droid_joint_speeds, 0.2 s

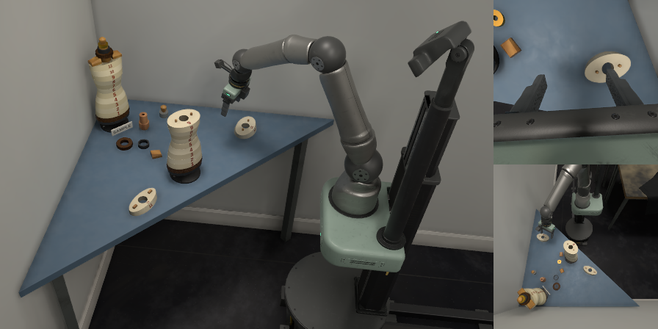R joints 12 22 -25 106 10 40 -17, 482 -296 169, 18 -18 -97, -42 -90 9, 81. Torso joints 393. Base. Camera 352 1249 1364, 3 -72 -69, -99 -9 6

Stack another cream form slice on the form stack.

[0.59, 0.41, 0.23, -0.16, 0.27, 0.19, -0.80, 0.27, 0.000, 0.000, 0.000, 0.00]
